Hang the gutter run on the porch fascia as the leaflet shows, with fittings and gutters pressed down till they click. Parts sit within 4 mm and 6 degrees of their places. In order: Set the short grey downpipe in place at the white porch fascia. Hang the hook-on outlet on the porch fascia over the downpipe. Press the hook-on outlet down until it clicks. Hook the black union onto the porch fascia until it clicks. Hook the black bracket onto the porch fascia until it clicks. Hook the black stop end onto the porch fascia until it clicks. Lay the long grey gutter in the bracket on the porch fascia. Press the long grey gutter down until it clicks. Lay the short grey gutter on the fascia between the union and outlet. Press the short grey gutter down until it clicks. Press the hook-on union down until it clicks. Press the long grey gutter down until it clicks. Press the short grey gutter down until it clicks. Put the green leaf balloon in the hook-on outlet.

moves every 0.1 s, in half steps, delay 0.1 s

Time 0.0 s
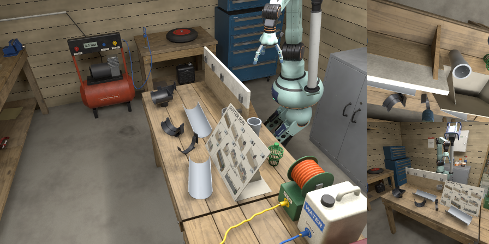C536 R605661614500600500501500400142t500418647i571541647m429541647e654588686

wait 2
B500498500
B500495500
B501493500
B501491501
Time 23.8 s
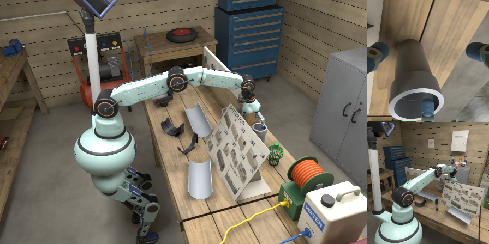C536 R583731559522598502597478509099t500442647i549529647m450529647e483656555

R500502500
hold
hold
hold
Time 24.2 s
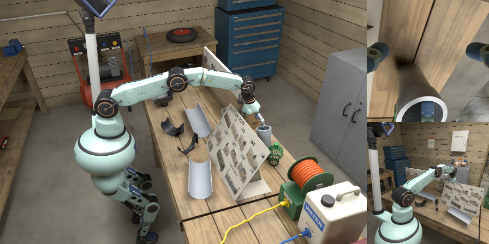C536 R583731559522597502597478509099t500442647i549529647m450529647e483656555

hold
hold
R503500492
R505502484498500499500
R506504482496500499500
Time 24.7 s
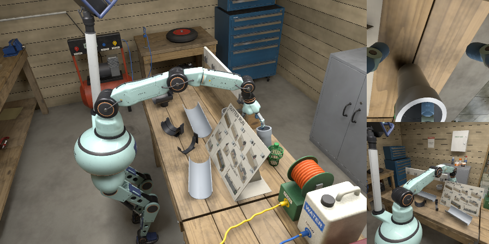C536 R583731558522597502597478509099t500442647i549529647m450529647e483656554

R506502482494500498500
R506502482
R506500482497500498500
R505504484496500499500
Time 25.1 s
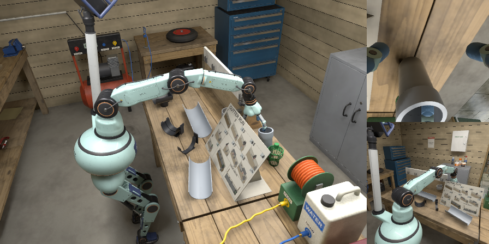C536 R584732554523597499597477510099t500442647i549529647m450529647e484658553

R505502484494500498500
R506502482494500498500
R506502482496500499500
R506504482496500499500
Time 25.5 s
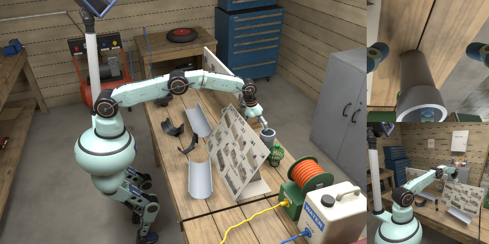C536 R586732550525597495596476511099t500442647i549529647m450529647e484660552

R506502485496500499500
R504498488
R503490492
R501476496
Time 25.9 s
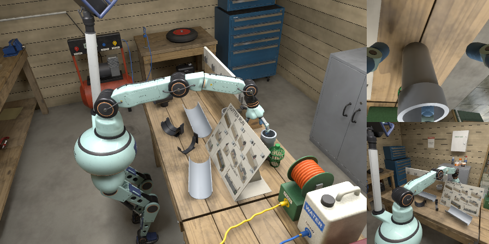C536 R587732547525597493596476512099t500442647i549529647m450529647e485661551

R498462499
R498448503
R496440505
R496444505503500500500
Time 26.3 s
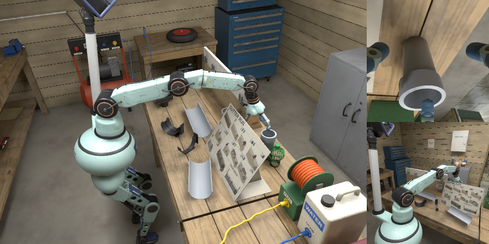C536 R586723547525597493596476512099t500442647i549529647m450529647e484658551

R498452503
R497470500502500501500
hold
R500500500
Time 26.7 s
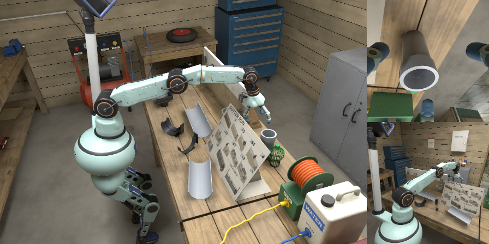C536 R586715548525597494596476511099t500442647i549529647m450529647e483656551

hold
R500496500
R492472497
R484442495
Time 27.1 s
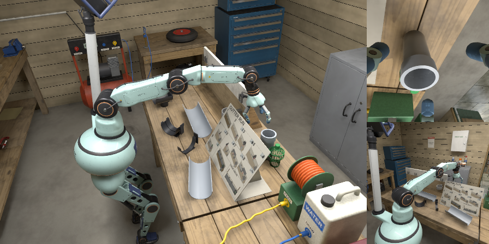C536 R586714548525597494596476511099t500442647i549529647m450529647e483654551

R476414492
R472406491
R474416491
R480438493
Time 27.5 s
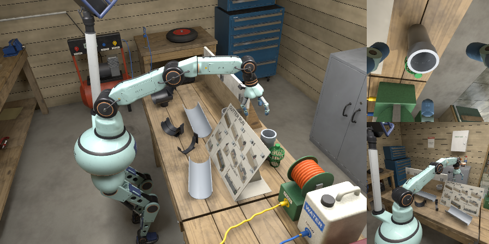C536 R581696546525597494596476511099t500442647i549529647m450529647e478641550

R490468497
R497488500
hold
hold
